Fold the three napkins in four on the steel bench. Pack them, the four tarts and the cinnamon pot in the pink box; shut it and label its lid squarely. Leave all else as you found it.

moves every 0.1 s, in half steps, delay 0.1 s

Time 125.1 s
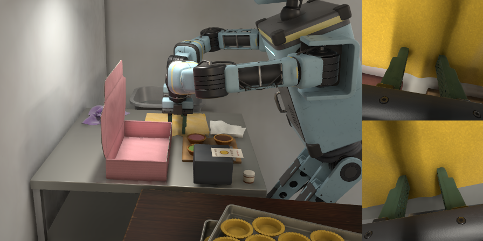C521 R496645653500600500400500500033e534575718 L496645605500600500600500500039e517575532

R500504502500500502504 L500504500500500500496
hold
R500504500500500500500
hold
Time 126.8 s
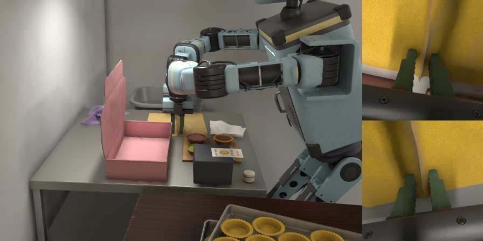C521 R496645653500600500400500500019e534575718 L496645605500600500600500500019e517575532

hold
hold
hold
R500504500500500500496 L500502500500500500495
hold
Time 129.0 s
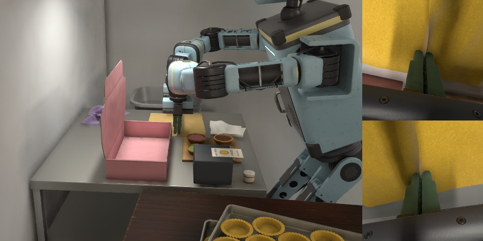C521 R496645653500600500400500499002e534575718 L496645605500600500600500500002e517575532

R500482502 L498482500
R498470502 L498470502
R498464502 L498464502
R498464502 L495462503e498474502
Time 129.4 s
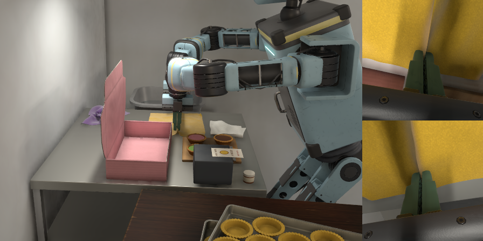C521 R495640653500600500400500499002e534572719 L495640606500600500600500500002e517572532

R496464501 L493464503e500474502
R495466503 L493466503
R493464503 L491466502
R491466502500502500500 L489468502
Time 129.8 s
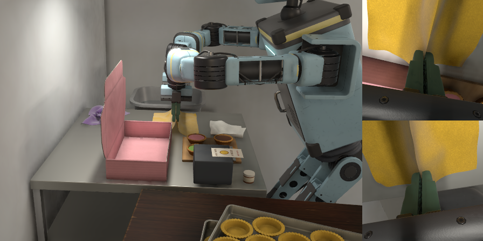C521 R494632654500600500400500500002e534569719 L494632606500600500600500500002e517567532

R487462503 L487462503500502500500
R487464503500502500500 L485462505
R487464503500502500500 L483464504500502500500
R487464503500502500500 L481462502500504500500
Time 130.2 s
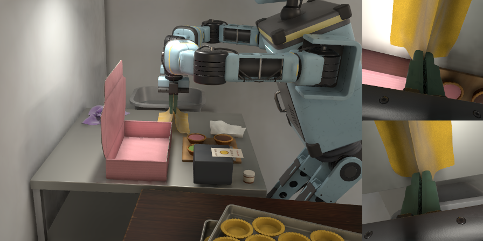C521 R491624655500600500400500501002e534565719 L491624607500600500600500499002e516564534

R487464503500502500500e497478495 L481464502
R487466503500504500500e497478495 L483468504500502500500
R487470503e497484495 L485470505500504500500
R487474503500502500500e497488495 L485472503
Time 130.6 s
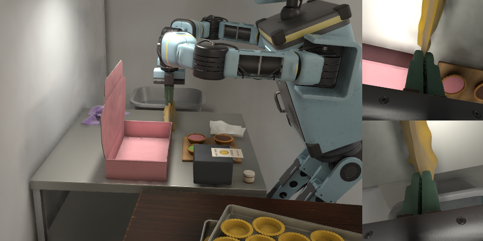C521 R489617655500600500400500503002e534561718 L487617608500600500600500496002e516560536

R489478504 L487478501e500482508
R491482502500502500500 L489484502
R494488501 L493488503500502500500
L496496501
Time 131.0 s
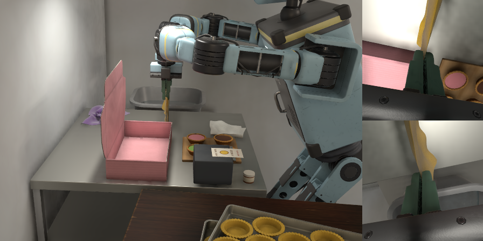C521 R487613656500600500400500504002e533559717 L485613608500600500600500496002e516558537

hold
R500500500 L500500500
hold
hold
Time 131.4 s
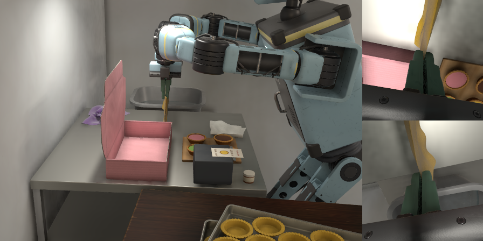C521 R486613656500600500400500504002e533559717 L484612608500600500600500495002e516558537

hold
hold
hold
hold
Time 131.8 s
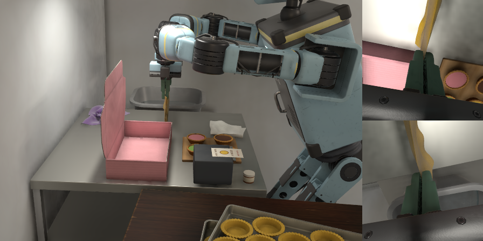C521 R486613656500600500400500504002e533559717 L484612608500600500600500495002e516558537

hold
hold
hold
hold
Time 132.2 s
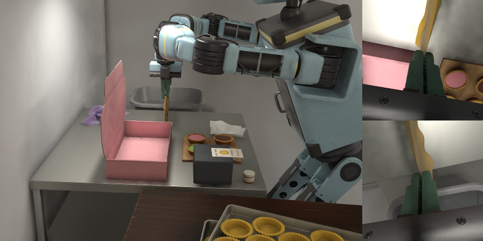C521 R486613656500600500400500504002e533559717 L484612608500600500600500495002e516558537

hold
R504506501 L504506501
R508510500 L508512500
R512516501 L513516499
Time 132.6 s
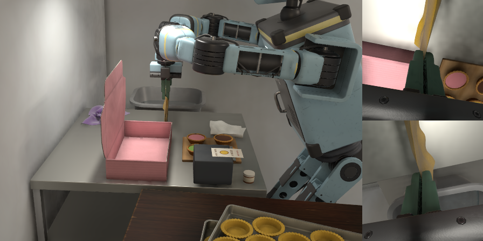C521 R487613656500600500400500504002e533560717 L485613608500600500600500495002e516558537

R515520499 L515518499
R516522500 L516522500
R518522500 L519522498
R519522498 L521522498
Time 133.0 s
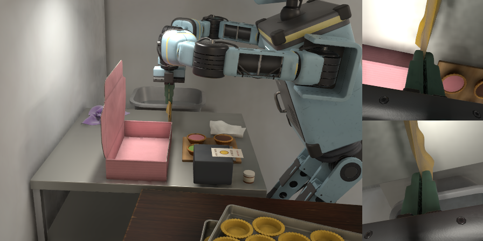C521 R490618656500600500400500504002e534562719 L488618608500600500600500495002e516560536

R521522498500500502500 L521522498500500502500
R525522499501500504500 L523522499
R527524500501500504500 L527524500501500504500
R529524498499500506500 L529526500501500506500
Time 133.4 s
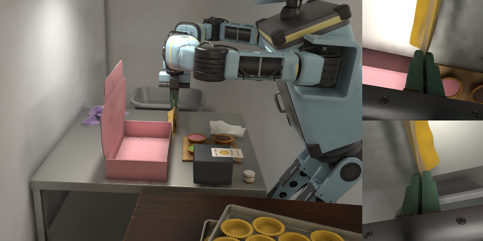C521 R495622655498600500400498504002e536564721 L493622608499600500600501495002e516562534

R531526499499500506500 L531526499501500506500
R531526499500500508500 L533526499500500508500e502502490
R533526499500500508500 L533526499500500508500
R535526499500500508500 L533526497500500508500
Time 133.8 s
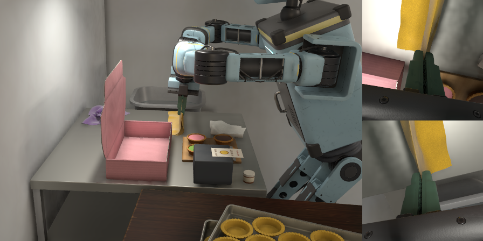C521 R502628655493600500400493504002e538566724 L500628607493600500600507495002e517564531

R535528499500500508500 L535528498500500508500
R533526499500500510500e508506508 L533526499500500510500
R531526499500500510500 L533524499500500510500
R531522499502500511500 L531524499500500510500
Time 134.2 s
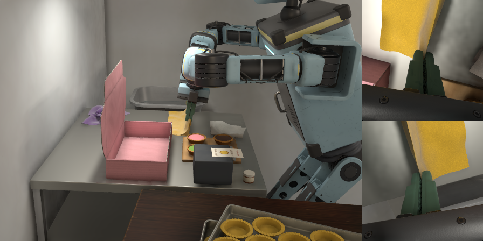C521 R509634655486599500401486504002e541569727 L507634607486599501599514495002e517566530

R531522499500500510500 L529522498500500510500
R527520498500500508500 L529520500500500508500
R525518499500500508500 L527518500500500508500
R523516499500500508500 L521516498501500506500
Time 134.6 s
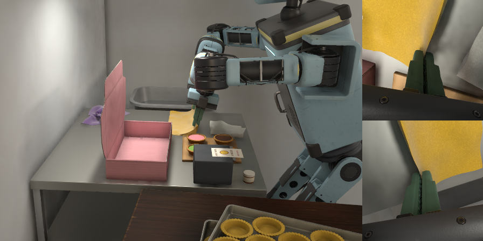C521 R516638654479598501402479504002e542572729 L514638607479598501598521496002e517568530

R518514500501500506500 L519514498501500506500
R515512499501500504500 L515510499
R511508498 L510508500499500504500
R506502499500500502500 L506504499
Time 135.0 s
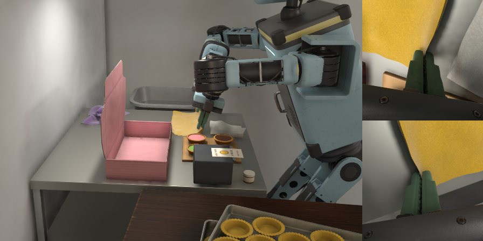C521 R520641654475597501403475504002e543574729 L517641607475597501597525496002e517570531

R502500500
L500500500
hold
R500500500500500500510 L500500500500500500510
R502500500500500500509 L502500500500500500509
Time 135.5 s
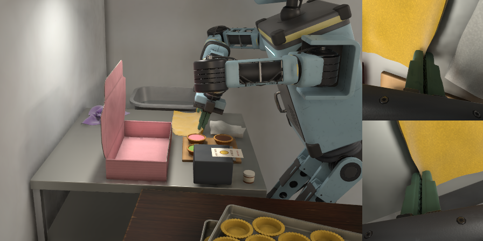C521 R520641654474597501403474504002e543574729 L518641606474597501597526496003e517571532

R506500499500500500514 L506500501500500500511
R510500500 L510500500
R512500501500500500512 L513500499500502500510e500494502
R516498500 L516498500
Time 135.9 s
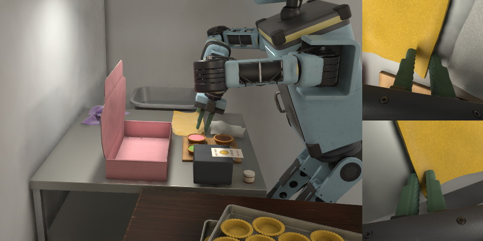C521 R522641654474597501403474504011e543575729 L519641606474597501597526496023e517570532

R523496499500500500512 L523496499
R525494499 L523494499
R521492498 L521490498500498500503
R511484498500502500500 L511484498
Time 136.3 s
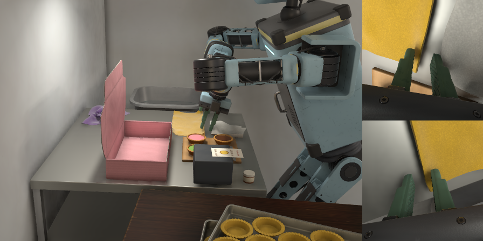C521 R526640654474597501403474504024e544575730 L524640606474597501597526495026e517570533

R504476499500502498504 L503478497500500500500
R500468500499504496500 L499470494
R500462500499506496500e498472502 L498462491500500500504
R500462502497508495500 L498462491
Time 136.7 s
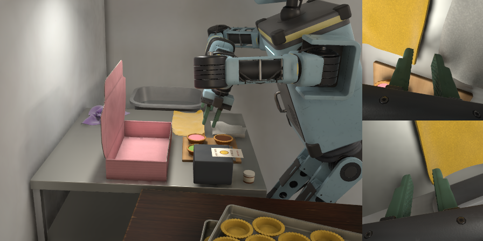C521 R527636654476597501403476506028e543573730 L525636605474597501597526495026e517567532

R500466500497508493503 L498464489
R498474500499510496500 L496468489
R497480497498514498500 L494470489
R495482495498518498500 L495470487500500498500
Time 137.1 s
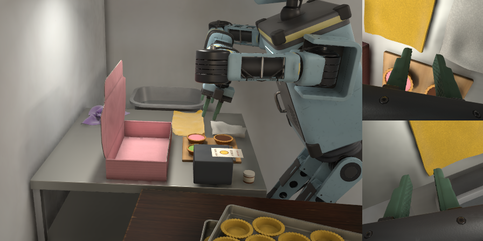C521 R527628654479598501403479514031e543567730 L524627603474597501597526495030e518562528

R495482495498518498500 L493470484e507476479
R493482492497520497500 L492472482499500496500
R494482490497524497504 L490472481499500494500
R494482489497526497500 L488470481
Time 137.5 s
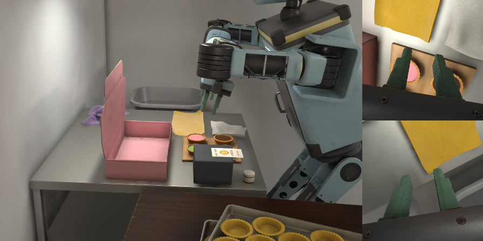C521 R526624653481598502405481527031e542566728 L523621600476597501597524495030e519558524

R493482486497528497500 L488470479499500496500
R493484484497530497500 L489472477499500494500
R491484484497532497500e484486478 L487472477500500492503
R491484484497532497500 L487472477500500492500
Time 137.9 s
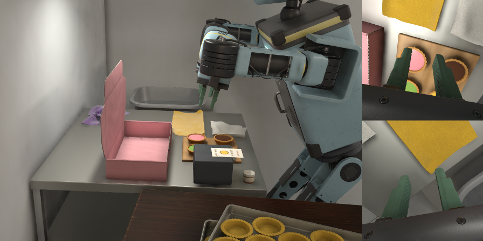C521 R524620650484599504414484549035e538564724 L520614595481598501598519495031e522555516

R491486484497534495503 L487472477499500494500
R492488482495534495500 L487474475499500494500
R490486479495534497500 L485474476500500492500
R490486479497534497500 L485476476500500492500
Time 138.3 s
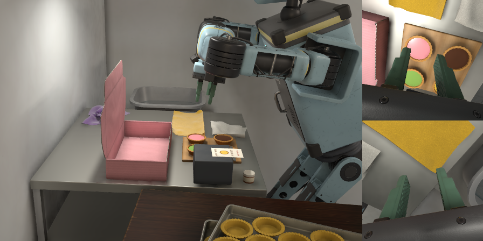C521 R522617646488599505427488567038e535563721 L517609590485599501599515495033e524553512

R490488479497536497500 L487478477500500492500
R492488480495534497500 L487478477500500492500
R490488481495534497503 L486478479499500494500
R490490479497534495500 L486480481499500494500
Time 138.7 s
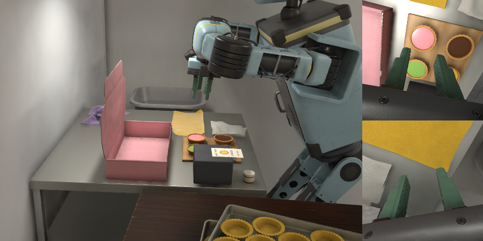C521 R520614641492600504449493586038e532562715 L513603584492600501600508495033e527552507

R492492480497532495500e489492483 L488484481499500494500
R492492482497532497500e491490484 L488486481499500494500
R492490482497530497500e493492486 L491486484499500494503
R492492482497528497500 L493486486501500496500
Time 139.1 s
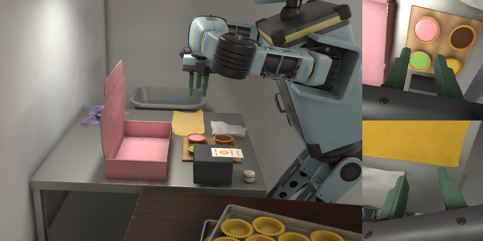C521 R518613638495600504469495595041e530561712 L511600581496600500600504495033e528551505

R491494484497526497503 L492490488501500496500
R493496484497524497500 L494494490
R495494487497522497500 L495494493498500498500
R496496489497520497500
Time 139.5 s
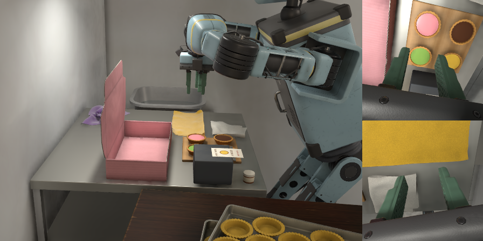C521 R516611634499600502491498600044e528560709 L509598578499600500600501495036e529551503

R494498489498518500500
R496498491498514500500
R497498493498510500503
hold
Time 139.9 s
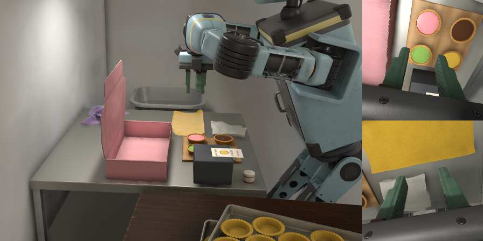C521 R516610632500600500502500600044e528560707 L509597578500600500600500495036e529551503

R498500498
hold
L498500500
hold
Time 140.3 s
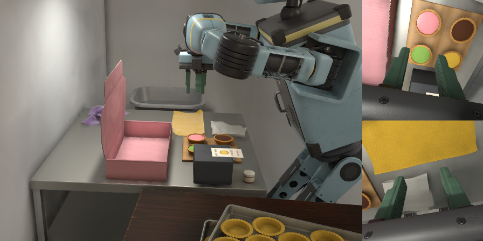C521 R515610631500600500504500600047e528560707 L509597578500600500600500495036e529551503

hold
hold
R496514499
R492528500
R488538499
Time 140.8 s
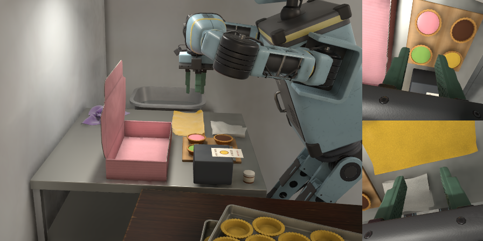C521 R515611631500600500504500600047e527561707 L509597578500600500600500495036e529551503

R486544499
R486550497
R484552497500500500497
R484554499e497522493
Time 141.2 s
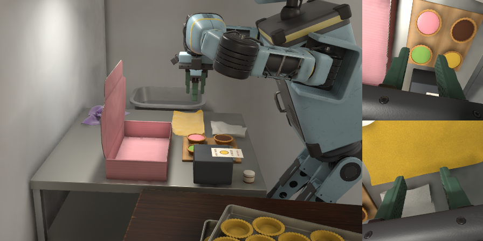C521 R512621631500600500504500600047e527566706 L509597578500600500600500495036e529551503

R486552499
R486550499
R488546497
R492540498
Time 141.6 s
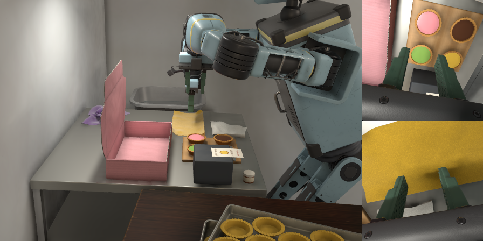C521 R509633630500600500504500600044e527573705 L509597578500600500600500495036e529551503

R496534499
R498528500
R498524500
R500522500
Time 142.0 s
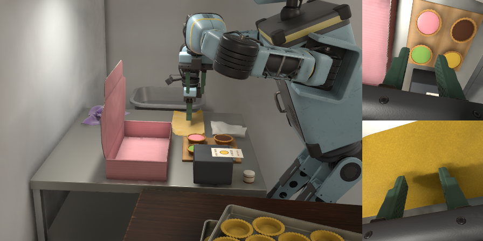C521 R508640630500600500504500600044e527576704 L509597578500600500600500495036e529551503

R500520500
R500516500
R500514500
R500510500
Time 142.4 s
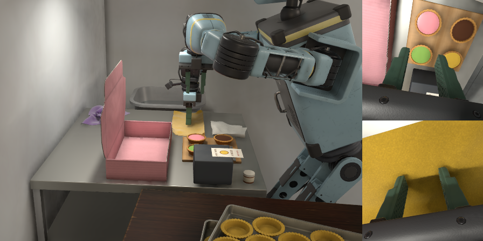C521 R508644630500600500504500600044e527579704 L509597578500600500600500495036e529551503

R500508500
hold
hold
R500504500500500500494
hold
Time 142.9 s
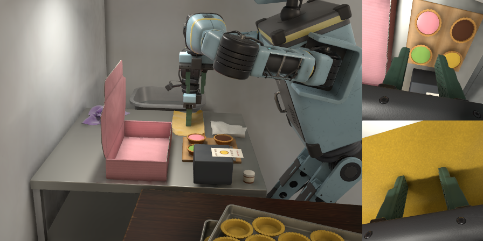C521 R508645630500600500504500600044e527579704 L509597578500600500600500495036e529551503

hold
R500504502 L500500500
R500504502500500500495
hold
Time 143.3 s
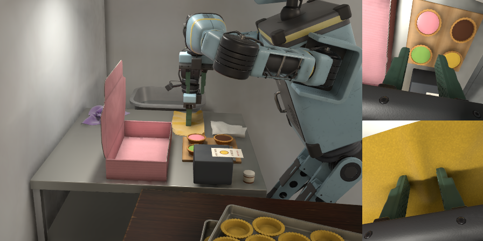C521 R508645630500600500504500600034e527579704 L509597578500600500600500495036e529551503

hold
hold
R500504500500500500495
hold
hold
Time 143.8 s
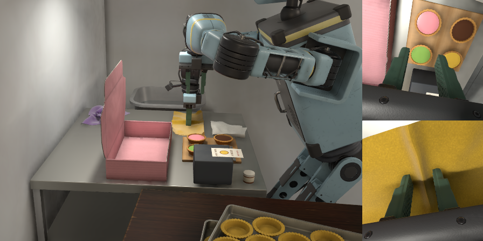C521 R508645630500600500504500600029e527579704 L509597578500600500600500495036e529551503

hold
R500504500500500500494
hold
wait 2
R500504502502500500495
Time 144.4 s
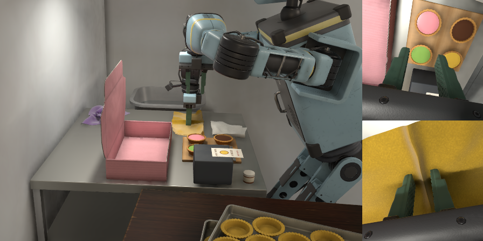C521 R508645630500600500504500600023e527579704 L509597578500600500600500495036e529551503

hold
hold
hold
R500504502500502500495
hold
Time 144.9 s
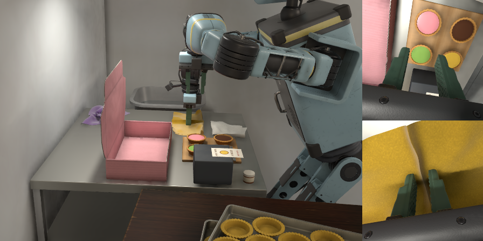C521 R508645630500600500504500600014e527579704 L509597578500600500600500495036e529551503

R500504502500500500500
hold
R500504500500500500496
hold
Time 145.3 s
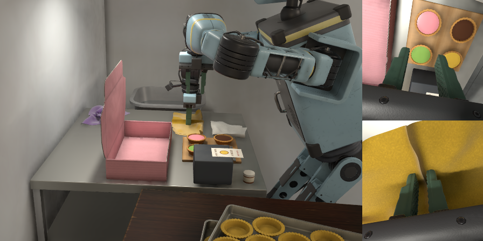C521 R508645630500600500504500600010e527579704 L509597578500600500600500495036e529551503

hold
hold
R500504502500500500497
hold
R500504500500500500504
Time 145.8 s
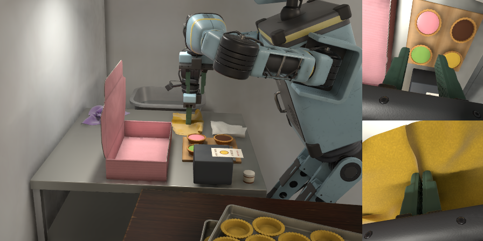C521 R508645630500600500504500600003e527579704 L509597578500600500600500495036e529551503

hold
R500504500500500500495
Re498494498
hold
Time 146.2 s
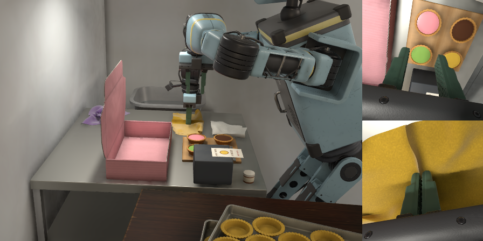C521 R508645630500600500504500600002e527580704 L509597578500600500600500495036e529551503

hold
hold
hold
R502496502
R502488502
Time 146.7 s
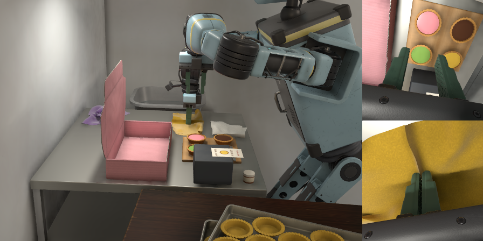C521 R508645630500600500504500600002e527578704 L509597578500600500600500495036e529551503

R500478500
R500472498
R500470500
R500468500
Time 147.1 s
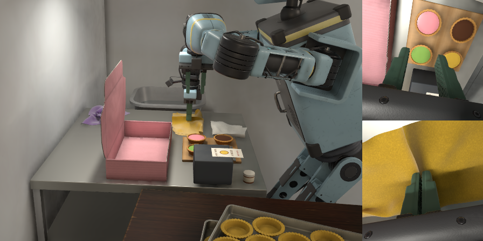C521 R508640630499600500504501600002e527577704 L509597578500600500600500495036e529551503

R500470500
R500472500
R500478500
R500486500
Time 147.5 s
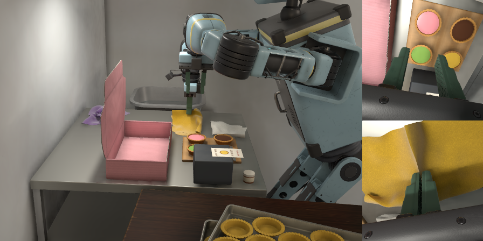C521 R508633630499600500504500600002e527573705 L509597578500600500600500495036e529551503

R500494500
hold
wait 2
R500508500
R500516500
